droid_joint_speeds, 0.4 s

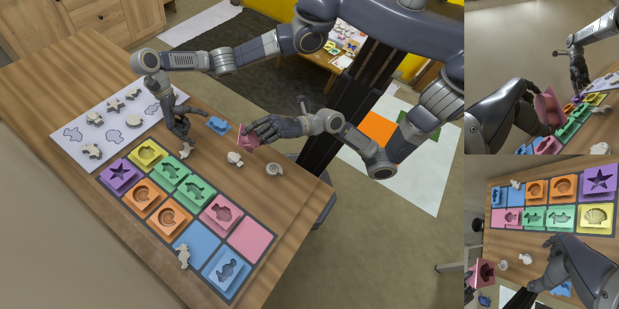R joints 52 64 -41 60 79 -115 34, 480 -321 159, -51 73 -45, 68 2 -74, 57, tips 15 -2 124, 15 96 126, 6 44 74, -10 40 66, -22 40 59. L joints -23 9 -34 114 -37 -39 36, 418 -155 190, 65 -46 -60, -49 34 -80, 50, tips 15 -2 124, 15 -88 125, 7 -45 63, -10 -42 56, -22 -42 51. Torso joints 591. Base. Camera 819 42 783, -45 -30 -84, -63 78 6

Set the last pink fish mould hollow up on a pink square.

[-0.06, -0.09, -0.46, 0.18, 0.87, 0.22, 0.32, 0.40, 0.000, 0.000, 0.000, 0.000, 0.000, 0.000, 0.000, 0.000, 0.000, 0.000, 0.000, 0.000, 0.000, 0.000, 0.000, -0.27, -0.10, 0.01, -0.15, -1.23, -0.26, 1.49, 0.64, 0.000, 0.000, 0.000, 0.000, 0.000, 0.000, 0.000, 0.000, 0.000, 0.000, 0.000, 0.000, 0.000, 0.000, 0.000, 0.001, 0.000, 0.000, 0.000]
